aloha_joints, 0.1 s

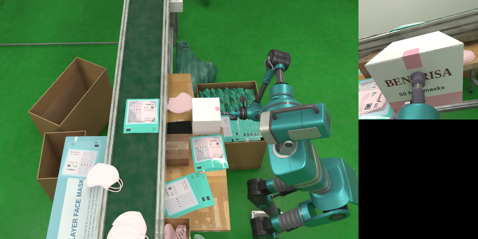R joints 81 99 -120 120 -88 -73 -23, 320 -362 746, 100 0 0, 0 -100 0, 0. Torso joints 269. Camera 479 803 2363, 2 -57 -82, -100 0 -2
[1.410, 1.730, -2.087, 2.087, -1.538, -1.274, -0.395, 0.00, 0.269]

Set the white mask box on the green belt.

[1.408, 1.702, -2.100, 2.064, -1.551, -1.337, -0.389, 0.00, 0.269]
